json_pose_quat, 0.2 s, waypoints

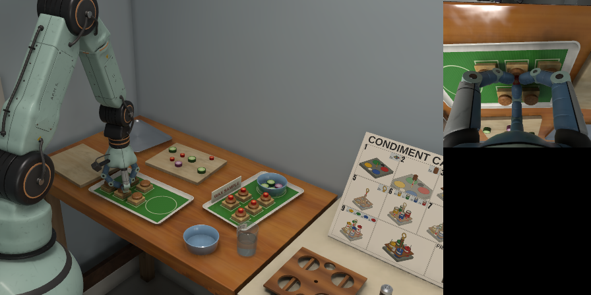R 327 69 828, 0 0 -100, 52 86 0, 10, tips 0 -14 131, 11 6 131, -11 6 132. Base. Camera -535 -900 1663, 72 51 -48, 59 -81 3
{"arm": {"position": [0.327, 0.069, 0.828], "rotation": [0.001, 0.269, 0.963, -0.001], "gripper": 0.010, "thumb": [0.000, -0.014, 0.131], "index": [0.011, 0.006, 0.131], "middle": [-0.011, 0.006, 0.132]}, "base": [0.000, 0.000, 0.000]}

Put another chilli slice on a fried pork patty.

{"arm": {"position": [0.327, 0.069, 0.827], "gripper": 0.000, "thumb": [0.000, -0.011, 0.129], "index": [0.008, 0.003, 0.129], "middle": [-0.007, 0.003, 0.129]}}
